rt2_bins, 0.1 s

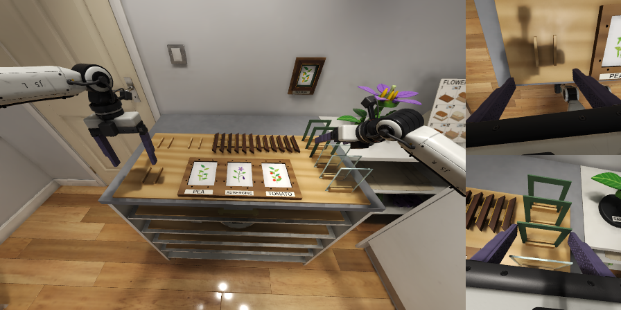R 667 -373 117, 70 0 -72, 1 -100 0, 102. L 512 355 124, -10 -1 -99, 11 -99 0, 115. Base. Head 3 43. Camera 153 4 502, 73 3 -68, 4 -100 0

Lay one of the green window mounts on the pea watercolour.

0 128 128 128 128 128 128 76 128 128 128 128 128 128 26 128 128 128 128 128
